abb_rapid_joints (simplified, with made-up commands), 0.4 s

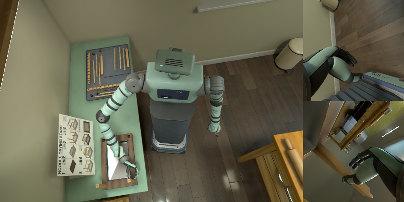R joints 43 52 -85 71 -110 -51 116, 551 -231 928, 99 14 -4, -14 99 -1, 28, tips 13 13 105, 17 54 105, 4 54 103. L joints -12 16 -10 46 38 -68 148, 40 354 555, 5 -40 -91, 79 -55 28, 30, tips 13 -18 104, 17 -61 105, 3 -60 105. Torso joints 370. Base. Camera 590 -9 2300, -40 -10 -91, -10 99 -6
T_ROB_R: MoveAbsJ [43.0,52.4,-84.7,70.8,-110.0,-50.5,116.4], v10, fine, tool0;
T_ROB_R: g_MoveTo 28.2;
T_ROB_R: Set_thumb [12.9,13.0,105.2];
T_ROB_R: Set_index [16.9,53.8,104.8];
T_ROB_R: Set_middle [4.2,53.8,103.4];
T_ROB_L: MoveAbsJ [-11.9,16.3,-9.6,45.6,38.0,-68.1,148.2], v10, fine, tool0;
T_ROB_L: g_MoveTo 30.0;
T_ROB_L: Set_thumb [12.8,-18.0,104.2];
T_ROB_L: Set_index [17.3,-61.0,105.3];
T_ROB_L: Set_middle [3.0,-60.2,105.1];
Set_torso [370.2];
Set_base [0.0,0.0,0.0];

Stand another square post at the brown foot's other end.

T_ROB_R: MoveAbsJ [41.6,61.1,-82.6,85.1,-107.4,-46.2,109.0], v150, fine, tool0;
T_ROB_R: g_MoveTo 28.9;
T_ROB_R: Set_thumb [12.8,18.5,104.8];
T_ROB_R: Set_index [17.9,59.7,105.1];
T_ROB_R: Set_middle [3.1,59.7,105.0];
T_ROB_L: MoveAbsJ [-11.8,16.3,-9.6,45.6,38.0,-68.1,148.2], v10, fine, tool0;
T_ROB_L: g_MoveTo 29.7;
T_ROB_L: Set_thumb [13.0,-18.4,104.2];
